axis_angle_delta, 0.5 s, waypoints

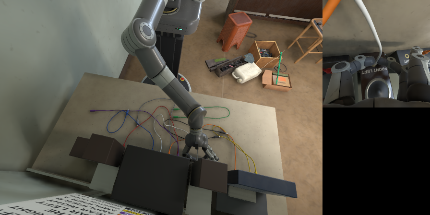R 752 323 33, 65 27 -71, -17 96 21, 3, tips 0 -15 158, 30 103 174, 0 11 159, -30 103 174. Base. Camera 876 157 863, -42 -10 -90, -22 98 0

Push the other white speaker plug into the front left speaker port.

position: 1.4 -0.1 0.3; rotation: -0.39 -0.91 0.11 0.4; gripper: 0.0; thumb: 0.0 1.2 -0.7; index: 0.0 0.7 -0.4; middle: 0.0 -1.9 -1.1; ring: 0.0 0.4 -0.2
base: 0.0 0.0 0.0
